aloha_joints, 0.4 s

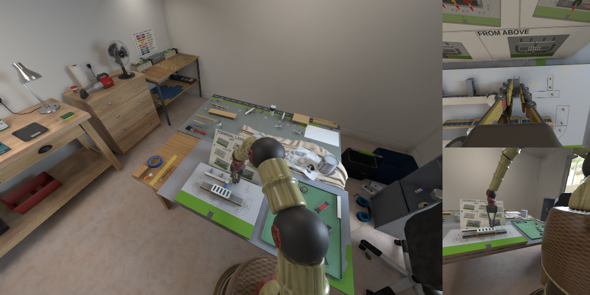R joints -15 40 36 69 -1 34 34, 654 165 69, 0 -1 -100, -33 -94 0, 13. Torso joints 265. Base. Camera 60 204 1048, 67 8 -74, 12 -99 0
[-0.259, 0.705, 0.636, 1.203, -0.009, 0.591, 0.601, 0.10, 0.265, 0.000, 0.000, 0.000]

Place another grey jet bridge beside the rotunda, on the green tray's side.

[-0.257, 0.707, 0.636, 1.203, -0.009, 0.590, 0.599, 0.06, 0.265, 0.000, 0.000, 0.000]
